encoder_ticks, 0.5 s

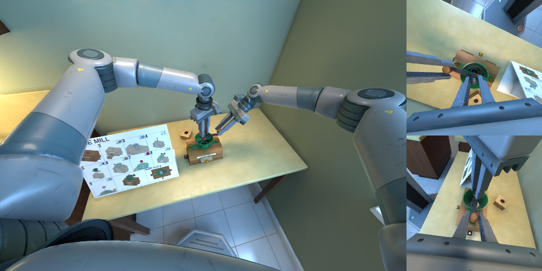R joints 89 21 -109 72 -42 59 97, 643 16 185, -27 58 -77, 91 42 0, 27. L joints 96 25 -107 98 -86 75 127, 607 92 195, 0 0 -100, -82 57 0, 25. Torso joints 814. Base. Camera 135 13 717, 65 11 -75, 17 -99 0
3062,2283,805,2873,1564,2718,3157,27,3143,2330,826,3166,1064,2898,3498,25,814,0,0,2048

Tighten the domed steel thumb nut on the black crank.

3064,2284,805,2874,1565,2719,3159,27,3134,2333,844,3166,1056,2912,2679,0,812,0,0,2048
